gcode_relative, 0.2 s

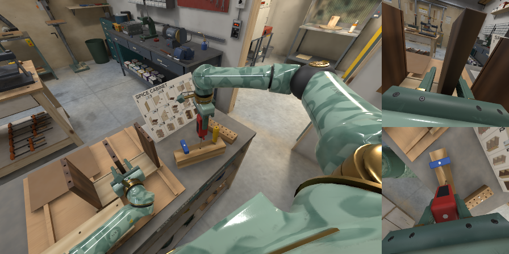R 466 -315 1118, -1 -2 -100, 98 -21 -1, 42. L 521 57 1002, 97 19 -13, 20 -98 0, 45. Base. Head -30 45. Camera 93 -41 1554, 61 -35 -71, -50 -87 0

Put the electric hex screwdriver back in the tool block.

T1 G91 G1 X4.9 Y6.0 Z5.1 A0.0 B0.1 C1.8 S1.3
T2 G91 G1 X-22.3 Y-4.0 Z0.3 A0.2 B-0.2 C0.0 S44.7
